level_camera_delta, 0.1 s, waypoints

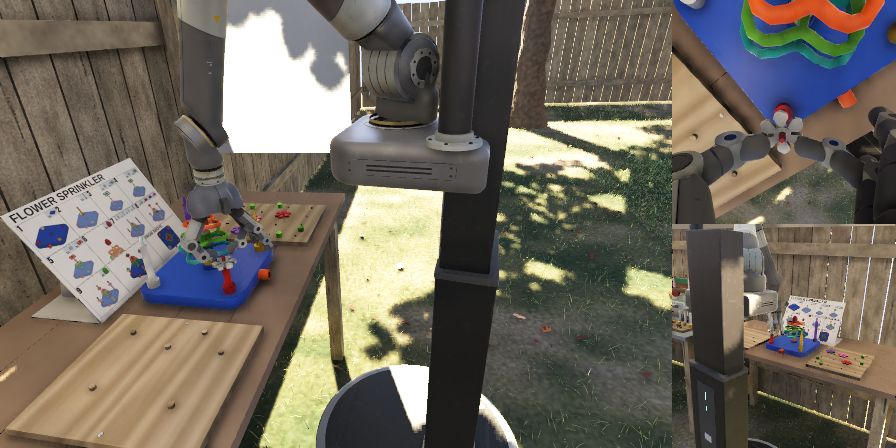R -278 443 793, -2 100 0, 77 1 64, 23, tips 0 -26 158, 30 98 175, 0 20 160, -30 101 174. Base. Camera 559, -2 43 90, 100 5 0

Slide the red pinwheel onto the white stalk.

R501470504500500500509t500496500i500517490m500506500r500520487 B500500500
